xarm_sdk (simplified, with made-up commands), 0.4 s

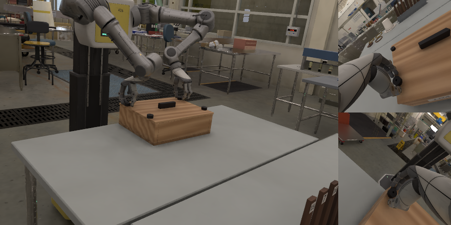R 544 -162 124, -2 0 -100, -99 -15 2, 35, tips 14 25 134, 26 76 135, 7 76 135, -11 43 71. L 561 163 126, 2 -1 -100, -99 -16 -2, 35, tips 14 -25 134, 26 -76 135, 7 -76 135, -11 -44 72. Base. Camera 1680 -980 529, -69 66 -30, 67 74 10
right.set_servo_cartesian([543.6, -161.9, 124.5, 178.7, 0.4, -81.2])
right.set_gripper_position(285)
right.move_thumb(14.4, 25.2, 134.3)
right.move_index(25.7, 76.4, 135.4)
right.move_middle(6.7, 76.0, 135.2)
right.move_ring(-11.1, 43.4, 71.4)
left.set_servo_cartesian([560.9, 163.2, 125.8, -179.1, -0.8, -81.1])
left.set_gripper_position(288)
left.move_thumb(14.3, -25.0, 134.4)
left.move_index(25.9, -76.2, 135.4)
left.move_middle(6.9, -76.3, 135.2)
left.move_ring(-11.2, -43.7, 71.8)
base.move(0.0, 0.0, 0.0)

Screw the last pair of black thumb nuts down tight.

right.set_servo_cartesian([544.4, -162.2, 125.7, 178.4, 0.0, -47.4])
right.set_gripper_position(175)
right.move_thumb(15.8, 32.8, 134.4)
right.move_index(25.7, 69.4, 135.5)
right.move_middle(6.7, 68.9, 135.3)
left.set_servo_cartesian([559.4, 160.7, 126.1, -178.6, 0.1, -47.1])
left.set_gripper_position(184)
left.move_thumb(15.6, -31.9, 134.4)
left.move_index(25.9, -69.2, 135.4)
left.move_middle(6.9, -69.2, 135.3)
left.move_ring(-11.2, -43.7, 71.9)
base.move(0.2, 0.0, 0.0)
